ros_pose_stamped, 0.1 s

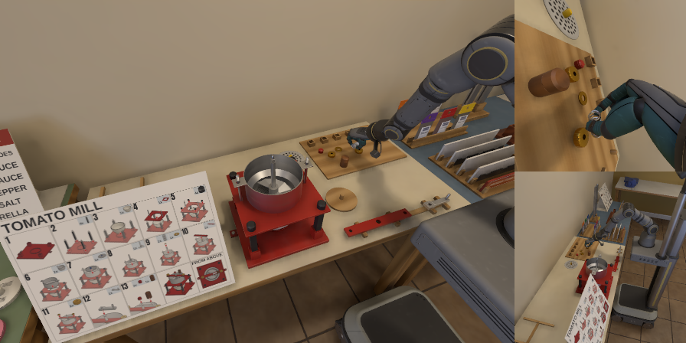R 574 49 839, 28 -26 -92, 89 43 15, 6, tips 13 27 104, 13 53 105, 5 38 53. Base. Camera -19 595 1409, 71 -19 -68, -31 -95 -6
pose: {position: {x: 0.5740, y: 0.0489, z: 0.8387}, orientation: {x: 0.531, y: 0.824, z: -0.036, w: 0.193}}
gripper: {position: 0.0060}
thumb: {thumb_x: 0.0127, thumb_y: 0.0267, thumb_z: 0.1045}
index: {index_x: 0.0135, index_y: 0.0530, index_z: 0.1054}
middle: {middle_x: 0.0055, middle_y: 0.0377, middle_z: 0.0532}
base: {forward: 0.0000, left: 0.0000, turn_left: 0.000}

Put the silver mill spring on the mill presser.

pose: {position: {x: 0.5670, y: 0.0469, z: 0.8453}, orientation: {x: 0.589, y: 0.798, z: 0.031, w: 0.124}}
gripper: {position: 0.0000}
thumb: {thumb_x: 0.0137, thumb_y: 0.0398, thumb_z: 0.1006}
index: {index_x: 0.0146, index_y: 0.0411, index_z: 0.1010}
middle: {middle_x: 0.0055, middle_y: 0.0377, middle_z: 0.0531}
base: {forward: 0.0000, left: -0.0002, turn_left: 0.000}
